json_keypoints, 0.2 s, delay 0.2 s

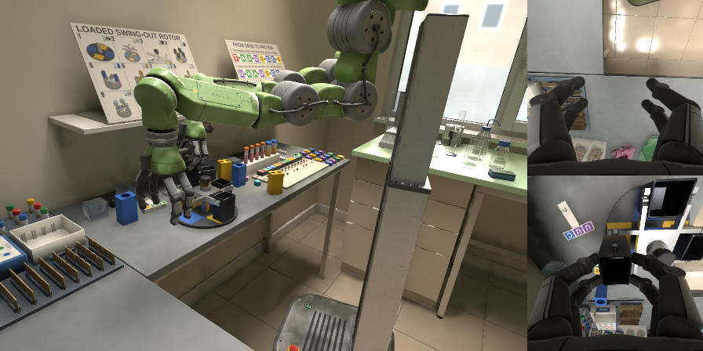R 570 189 155, 5 17 -98, -97 25 0, 40, tips 19 -27 146, 18 28 146, -18 28 146, -18 -28 146. L 404 539 185, 0 0 -100, -97 24 0, 87, tips 18 52 147, 18 -51 146, -18 -51 147, -18 51 147. Base. Camera -13 1083 527, 31 -88 -35, -93 -35 7
{"right": {"points": [563.9, 168.0, 273.5, 598.5, 181.2, 155.5, 540.9, 196.4, 155.4], "thumb": [18.5, -27.5, 146.0], "index": [18.4, 28.2, 145.8], "middle": [-18.4, 27.9, 146.0], "ring": [-18.4, -27.8, 145.8]}, "left": {"points": [404.1, 539.1, 305.3, 352.1, 552.2, 185.4, 456.0, 526.8, 185.3], "thumb": [18.4, 51.8, 146.6], "index": [18.4, -51.1, 146.4], "middle": [-18.4, -51.1, 146.7], "ring": [-18.4, 51.1, 146.9]}, "base": [0.0, 0.0, 0.000]}

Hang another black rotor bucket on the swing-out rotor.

{"right": {"points": [563.5, 167.9, 228.1, 590.9, 183.0, 110.1, 547.7, 194.3, 110.0], "thumb": [18.5, -5.1, 137.7], "index": [18.4, -3.9, 133.8], "middle": [-18.4, -4.1, 134.0], "ring": [-18.4, 3.4, 133.6]}, "left": {"points": [404.1, 538.8, 305.4, 351.8, 552.2, 185.5, 456.3, 526.6, 185.3], "thumb": [18.4, 52.1, 146.5], "index": [18.4, -51.5, 146.4], "middle": [-18.4, -52.0, 146.6], "ring": [-18.4, 51.5, 146.8]}, "base": [-0.1, 0.1, 0.000]}
